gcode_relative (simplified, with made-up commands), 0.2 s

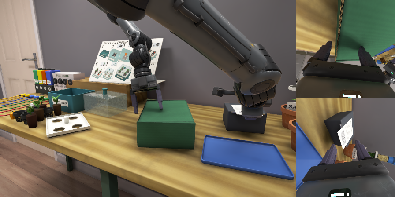R 561 -332 120, 76 46 -46, 33 33 88, 59. L 304 -102 95, -8 -45 -89, 83 -52 19, 85. Base. Camera 2 -665 294, 46 86 -24, 88 -48 -2

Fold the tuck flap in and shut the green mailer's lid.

T1 G91 G1 X8.3 Y5.2 Z-3.9
T2 G91 G1 X3.3 Y-0.1 Z24.4 A0.5 B0.0 C0.0 S44.5
